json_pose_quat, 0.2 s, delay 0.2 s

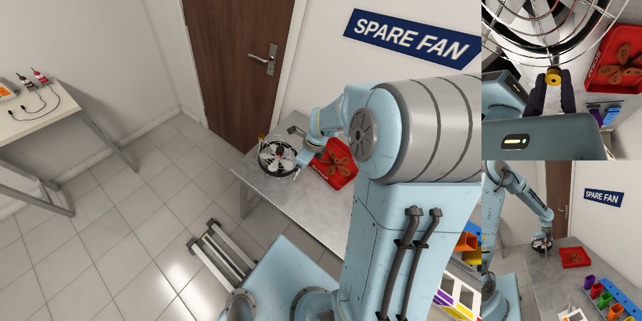R 418 299 130, 0 1 -100, 100 5 0, 23. Camera -8 232 661, 42 38 -83, 67 -74 0
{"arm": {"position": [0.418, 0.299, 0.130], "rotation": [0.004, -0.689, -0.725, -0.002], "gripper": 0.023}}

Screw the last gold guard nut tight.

{"arm": {"position": [0.419, 0.297, 0.130], "rotation": [0.003, -0.748, -0.664, -0.003], "gripper": 0.000}}
